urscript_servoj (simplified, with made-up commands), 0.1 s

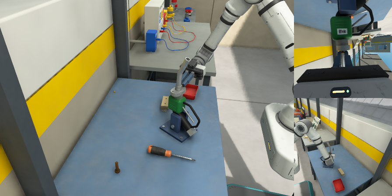R joints 37 41 113 69 81 25, 526 -91 236, 34 89 -30, -93 36 -1, 10. Torso joints 511. Base. Camera 448 816 744, 22 -81 -55, -97 -26 0
servoj([0.6386, 0.7103, 1.9803, 1.1978, 1.4092, 0.4307])
rq_move(232)
set_torso([0.511])
set_base([0.000, 0.000, 0.0000])

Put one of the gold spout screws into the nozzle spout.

servoj([0.6386, 0.7113, 1.9799, 1.1985, 1.4095, 0.4303])
rq_move(200)
